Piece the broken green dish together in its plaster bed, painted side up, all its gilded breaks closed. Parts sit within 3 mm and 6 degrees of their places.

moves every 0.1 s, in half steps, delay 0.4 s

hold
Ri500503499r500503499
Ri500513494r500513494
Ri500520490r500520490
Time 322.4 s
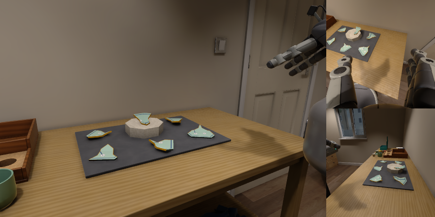C515 R597506420442561554571506570152t500408676i530590678m500590678r470590678e597392329

Ri500528482r500528482
Ri500522485r500522485
Ri500515489r500515489
Ri500507494r500507494
hold
Ri500501498r500501498
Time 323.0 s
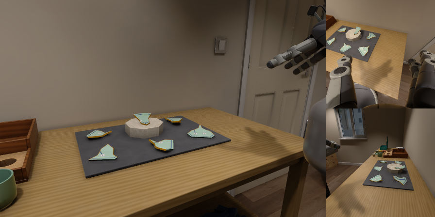C515 R597506420442561554571506570152t500407676i530617663m500590678r470617663e597392329

Ri500505496r500505496 B505500500
Ri500505496r500505496 B518500500
B529500500
Ri500502498r500502498 B531500500
B522500500
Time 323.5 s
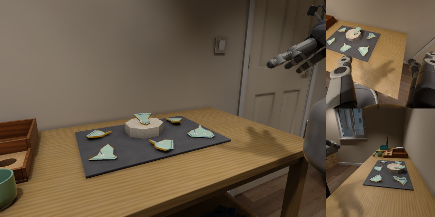C515 R597506421442560554571506570152t500407676i530621661m500590678r470621661e597392330

hold
hold
hold
hold
hold
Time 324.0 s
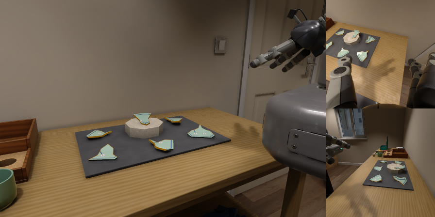C515 R588507430442561554571506570152t500407676i530624657m500590678r470624657e589392339

hold
R494502502496500502500t500503500m500497500
R488506507490498503500t500512500m500489500
R477512513484496503500m500488500
R469516516476496505500t500510499m500489499
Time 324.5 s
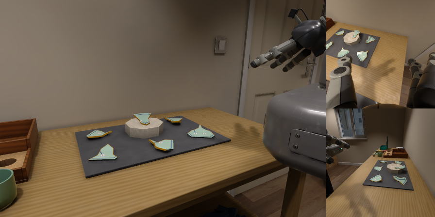C515 R589506430442561554571506570152t500407676i530625657m500590678r470625657e589392338

R457520522468496504500t500508499m500490499
R446526527462496502500t500507500m500489500
R440530531458498498500t500507500m500488500
R438532533456500494500t500507500m500488500
R436534532459502490500t500507500m500488500
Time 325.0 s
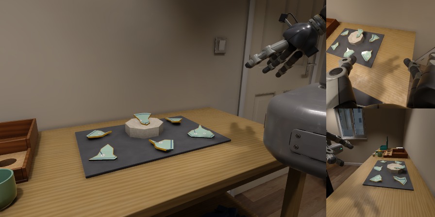C515 R581510433438567540569522569130t500421676i530625657m500574678r470625657e591393344

R438536533463504486500t500508500m500488500
R438538533465506482500t500508499m500488500
R436540532469506480500t500509499m500488497
R432542534473508476500t500509500m500488492
R432544534477510473500t500509500m500487486
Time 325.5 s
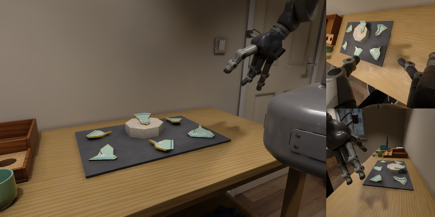C515 R565520441443581511571543556102t500431676i530625657m500557678r470625657e589398361

R430546534482512471500t500510500m500488485
R428548534486514471500t500510500m500496493
R424552534492514471500t500510497m500497495
R422554534496514472500t500512490m500498498
R420554532502516472500t500512486m500497498
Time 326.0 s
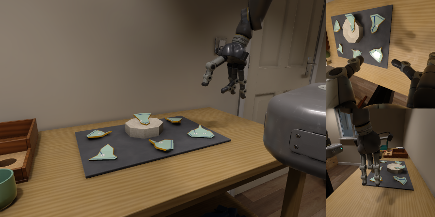C515 R547532450463592492584537538069t500443676i530625657m500536665r470625657e576407378

R418556529506516472500t500512485
R420552528509514476500t500509495i500499501m500495499r500499501
R429548524511514481500t500505503i500495504m500488496r500495504
R443538519511512485500t500496504i500500499m500501500r500500499e440534503
R455528512509508490500t500499496i500501499m500504501r500501499
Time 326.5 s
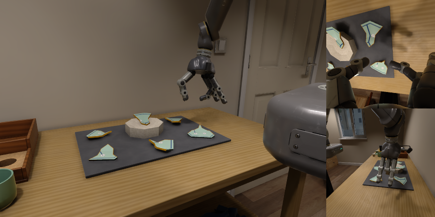C515 R526547459487599491596515524048t500461663i530625657m500532660r470625657e553419389

R473518509506506494500t500501494
R488510505t500502496m500501500
R494504502t500504499i500496504m500490496r500496504
R498500500502500500500t500500499i500501500m500501500r500501500
Rt500500499
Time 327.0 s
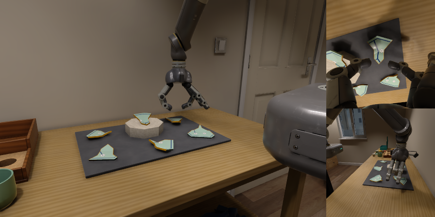C515 R511557464500600499599501515043t500465660i530624657m500531660r470624657e538428390

Rm500506502
R502502498
R502512498
R502522498
R502532496
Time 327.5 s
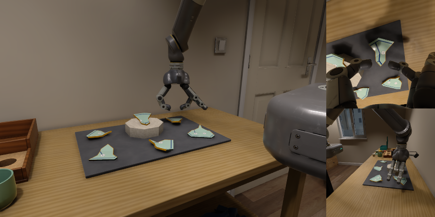C515 R511557464500600500599500515041t500466658i530624658m500531660r470624658e537428390

R504538494
R504540496
R502540498
R500534500
R500526500
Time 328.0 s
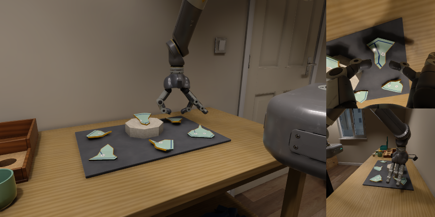C515 R511564463500600500599500515042t500466658i530624658m500531660r470624658e536431392

R502518500
R502512500
R500506500
R500506500m500500501
hold
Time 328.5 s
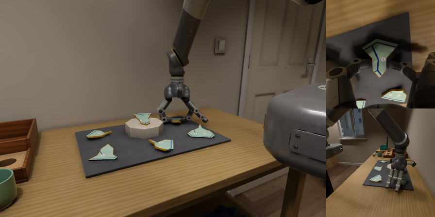C515 R512573463500600500599500515042t500466658i530624658m500532660r470624658e535436394

R500506500t500501501
Rt500501501m500500502
hold
Rt500505501m500497502
R500502502t500506500m500496501
R500500502m500495501
R500500502t500504500m500495500
Rt500499500i500500499m500499500r500500499
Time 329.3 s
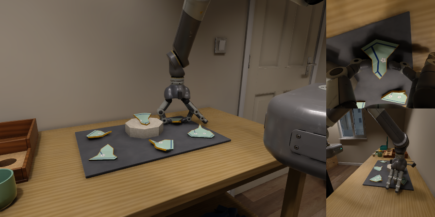C515 R512573463500600500599500515041t500467658i530624658m500531659r470624658e535436394

Rt500500499i500499501m500496498r500499501
Rt500502498i500494505m500495497r500494505
Ri500492506m500495498r500492506
Rt500504499i500491507m500495499r500491507
R500498500i500492506r500492506
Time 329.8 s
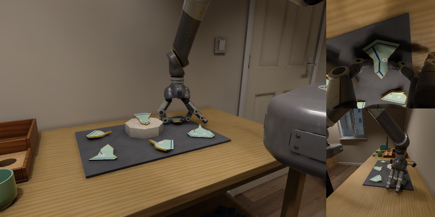C515 R512572463500600500599500515034t500470658i530622660m500528660r470622660e535436395

R500494500i500492505r500492505
R500492500i500492505m500495499r500492505
R500492498i500493504m500495499r500493504
R500486500t500503499i500492504r500492505
R500480500t500504499i500493504m500494498
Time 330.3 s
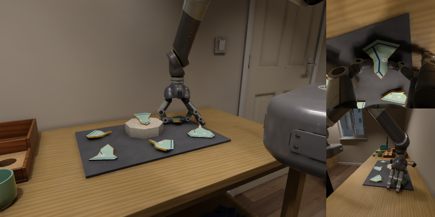C515 R512572463500600500599500515031t500471658i530611668m500526659r470611668e535436394

R500472500i500494503r500494503
R500468500i500494503
R500462500
R500462500r500497501
R500466500i500498501r500496502
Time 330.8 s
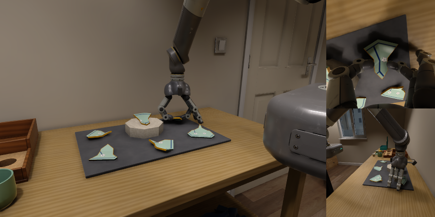C515 R512568463500600500599500515030t500473658i530600674m500525660r470601674e535433393

R498472500
R500480500
R500486500
hold
R500498500
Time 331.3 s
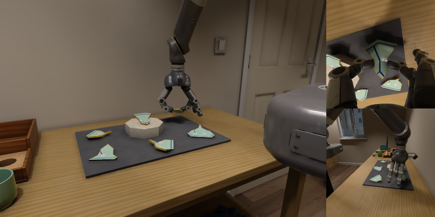C515 R512558463500600500599500515029t500473658i530595676m500525661r470596676e537428389

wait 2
Ri500505498m500493497r500505498
hold
Ri500505498r500505498
Ri500505498r500505497
Ri500505497r500505497
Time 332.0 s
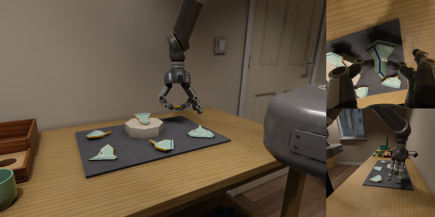C515 R512557463500600500599500515029t500473658i530596676m500525661r470597676e537427389

Ri500505497
Ri500505497r500505497
Rr500505497
hold
hold
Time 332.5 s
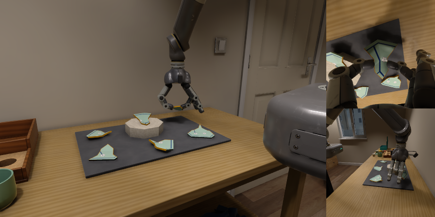C515 R512557463500600500599500515029t500473658i530604673m500525660r470605672e537427389

R494498496502492500500i500510493r500513491
R489496489504482500500
R479492481508468500500r500510492
R469492472510456501500i500505496r500505496
R460488462512440503500i500505496r500505496
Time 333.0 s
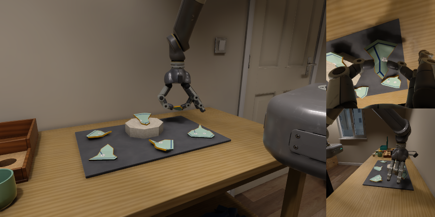C515 R511556463500600500598500517029t500473658i530610669m500525660r470612667e537427388

R452488455514426505500i500505496e525464477
R449490449516418509500e537466484
R445492447515414511500e544472492
R443496449513412515500e554484509
R443500449509410517500e563498528
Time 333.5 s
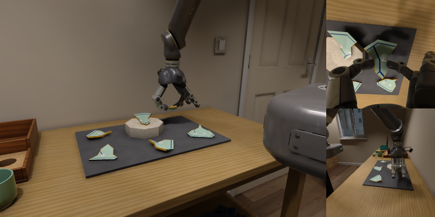C515 R502554455495599510579498562029t500473658i530620661m500525660r470623659e540420383

R445508451505410518500
R445510453503412520500
R448512457499420520500
R456512463497430518500
R464512472495444516500
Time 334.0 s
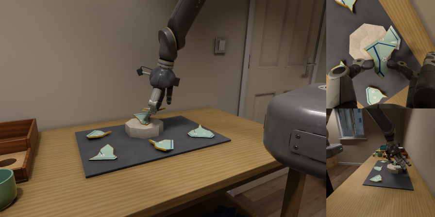C515 R486554440474596508505494600029t500473658i530621660m500525660r470622659e554417386

R473510478493458512500
R483506487496474506500
R490504493498488504500
hold
hold
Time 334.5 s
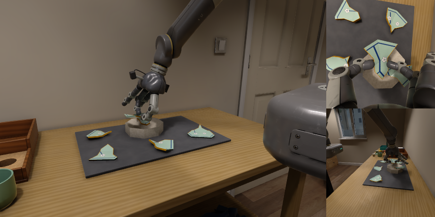C515 R474557430462591486447491584029t500473658i530621660m500525660r470622659e564429400

R502500500498500500500
hold
hold
R498506500500500498500
R498514502502500494500
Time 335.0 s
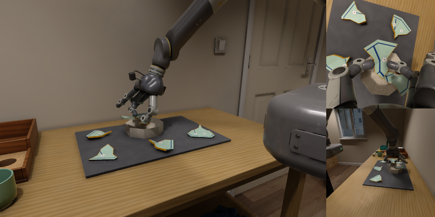C515 R473557429461591483442491581029t500473658i530621660m500525660r470622659e565432402

R498520502502500494500
R498520502502500496500
R502518502
R500512500
R500508498
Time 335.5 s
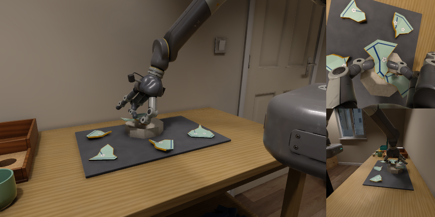C515 R472560429464592483442492581029t500473658i530621660m500525660r470622659e562433402

R500504498
R500502500
hold
hold
hold
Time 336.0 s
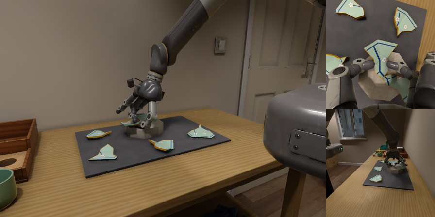C515 R473563430465592484442492581029t500473658i530621660m500525660r470623659e561434403

Rt500502500i500502498m500496499
Rt500501500i500501500m500499500r500501500
Rt500498500i500500501m500502500
Rt500497500m500503500
Rt500495500m500504499r500501500
Rt500495500i500501499m500505500
Ri500503497m500504499r500501500
Ri500504496
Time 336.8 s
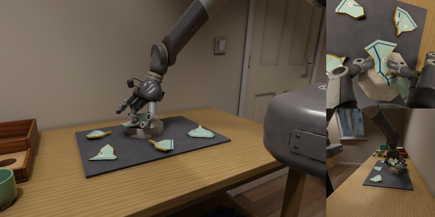C515 R473563430465592484442492581031t500472658i530621660m500527661r470622659e561434403

Ri500504496r500501499
Ri500505496
R500498500r500501499
R500496500
R500490500
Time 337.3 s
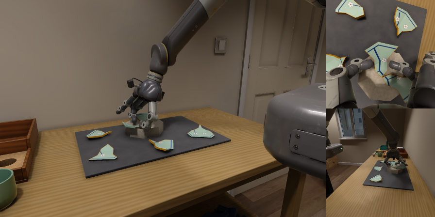C515 R472563430465592484442492581041t500467658i530620661m500532660r470623658e561434403

R500484500
R500476498
R500470498
R500464500
R500464502
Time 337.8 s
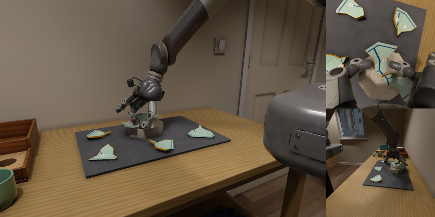C515 R472562430465592484442492581042t500466658i530624657m500532660r470624657e561433402

R502468500
R500476500
R500484500
R500490502
R500494500
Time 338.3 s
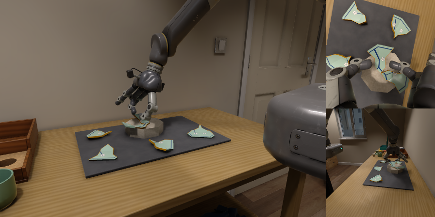C515 R472553430465592484442492581042t500466658i530625657m500532660r470624657e562428399

R500496500
hold
R500500500
hold
R495500490500494498500t500496501m500503501
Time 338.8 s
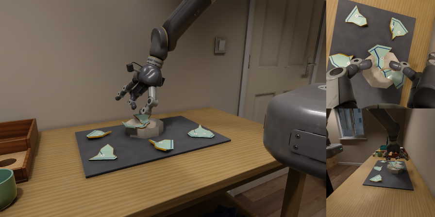C515 R473550430465592484442492581042t500466658i530625657m500532660r470624657e563426398

R485502473502482492500
R471504446509460486500
R455506415515438481500e427498478
R448512395521424479500
R444518385525418479500
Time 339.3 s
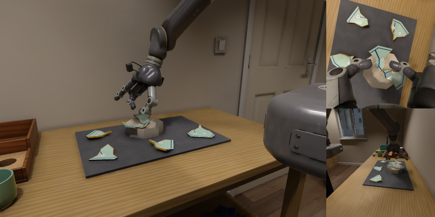C515 R471550427468593482437493577046t500464658i530625657m500534661r470624657e560426397

R446522389527422483500
R452524399527430487500
R464518422520444493500
R479510453512466497500
R491506479506484500500
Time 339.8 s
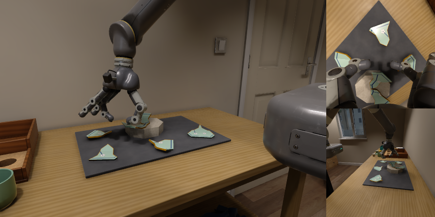C515 R458554400495599489402498519049t500463659i530625657m500535661r470624657e538425387

R498502494
hold
hold
hold
R500510500
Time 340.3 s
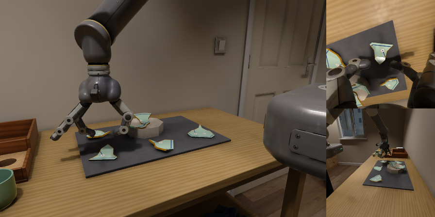C515 R453557389500600500401500489049t500463659i530625657m500535661r470624657e528425380

R500522500
R500534500
R500538500500502500500
R500538502
R500536500
R500532500
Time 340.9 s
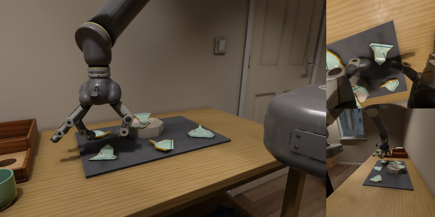C515 R453560388500600500401500489049t500463659i530625657m500535661r470624657e527427381

R500526500502500500500
R502518500
R500512500
Re502508508
R500504500
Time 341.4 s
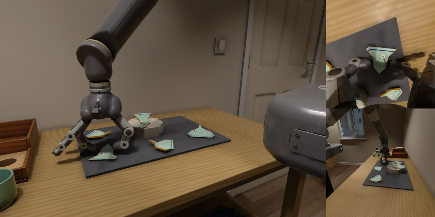C515 R453570389500600500401500490049t500463659i530625657m500535661r470624657e523432382

R502504500
hold
hold
Rt500505499m500495500
hold
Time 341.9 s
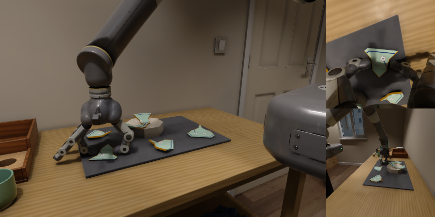C515 R453572389500600500401500490048t500463659i530625657m500535660r470624657e523433383

hold
Rt500505500m500495500
Rt500506500m500495500
Rt500501500m500495500
Rt500501499i500499501m500497499r500499501
Rt500503498i500496504m500495498r500494505
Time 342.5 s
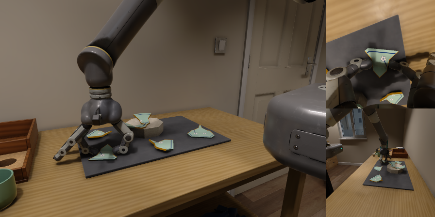C515 R453573389500600500401500490038t500468658i530625657m500530660r470624657e523433384

Ri500493506r500493506
R500498500i500492507r500492506
R500496500i500493506r500492506
R500492500i500494505r500492506
R500488500t500504499m500494498r500492505
R500482500i500496503m500495498r500492505
R500476500t500502499i500498501m500497499r500493504
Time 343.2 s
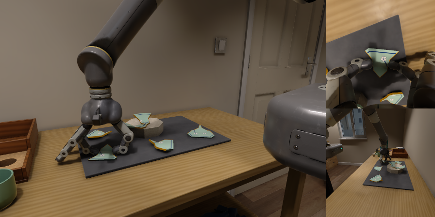C515 R453572389500600500400500490037t500468658i530618663m500529660r470617663e523433383

R500470500i500501499r500497502
R500466500i500503498r500501500
R500462500i500506495r500503498
R500462500
R500468500i500505496r500503498
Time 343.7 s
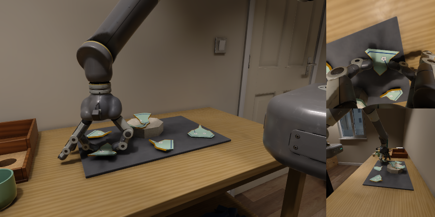C515 R453568389500600500401500490037t500469658i530611668m500529660r470606671e525430382

R500476500
R500484500
R500490500
hold
hold
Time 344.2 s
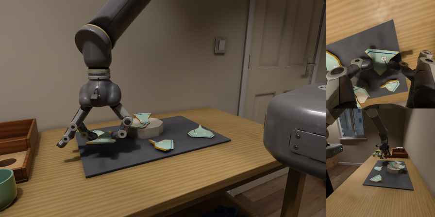C515 R453558389500600501401500490037t500468658i530611668m500529660r470609669e528425380

hold
R507498510498492500500
R519494523496482500500
R536490542496470498500
R549486557494458496500
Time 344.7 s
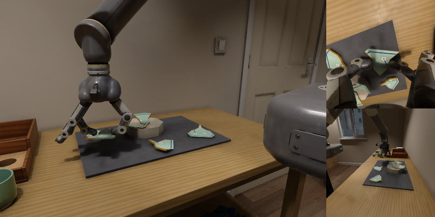C515 R453557389500600500401500490037t500468658i530613667m500529660r470610668e529425380

R558486573492446496500t500503499i500502498m500496499r500498501
R567490586492438496500i500501499m500495499r500495503
R573496588492432494500t500504499i500499500m500494498r500493504
R573500588494432492500i500500499r500492505e542522540
R571506590497432490500i500501500r500492505
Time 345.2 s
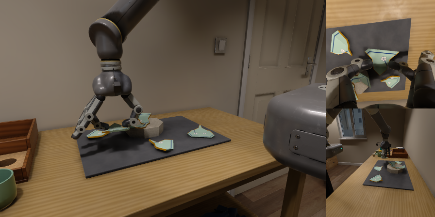C515 R463554401503600496409501458037t500468658i530612667m500529660r470610668e538425387

R571514588497434490500i500502499r500493504
R562516574499442490500
R547514557498456492500
R528508534500472494500
R515504519502486498500i500499500r500498500
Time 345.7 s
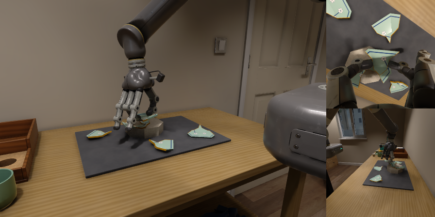C515 R484555426513599496454502411037t500469658i530608670m500529660r470599675e550430397

R506502506502494498500
R502500502
Rt500503499i500497501m500496499r500504498
Ri500498501r500508496
R500500500i500499500r500511495
